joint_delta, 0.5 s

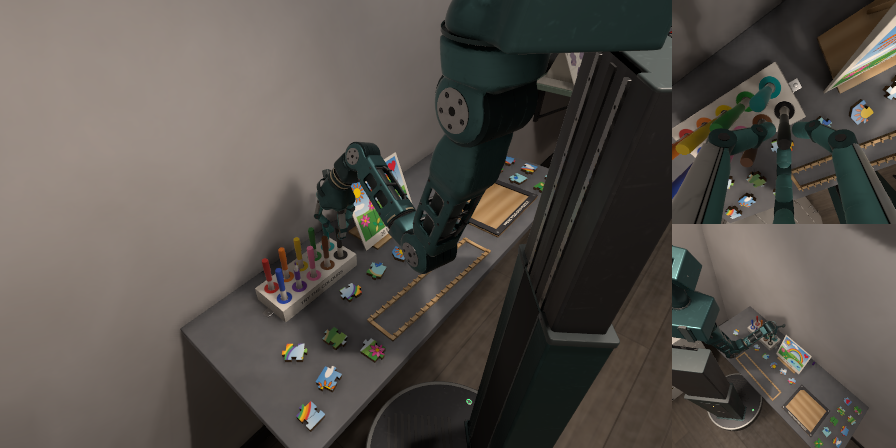R joints 56 8 108 28 -86 138, 339 -285 139, 1 -1 -100, -99 15 -1, 24, tips 0 -20 152, 17 10 153, -18 10 153. Torso joints 786. Base. Camera 204 564 873, 12 -76 -64, -99 -11 -7

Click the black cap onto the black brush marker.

R500500501500500500476t500507500i493496500m506497500 B500500500
